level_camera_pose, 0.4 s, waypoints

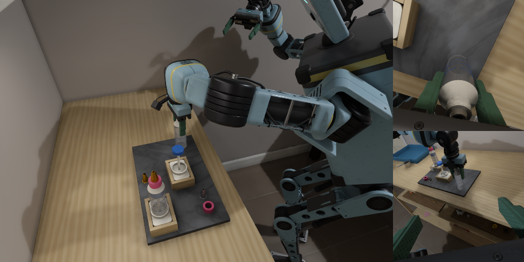R 168 333 1056, -52 44 -73, -81 1 59, 110. L -65 565 717, -1 100 -1, -42 0 91, 43. Camera 662, 0 63 78, 100 1 0
R542583514448544427419501559110 L484641429499600499458500591043

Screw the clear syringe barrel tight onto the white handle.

R542583514448544427419501558110 L484629424499600499449500586031
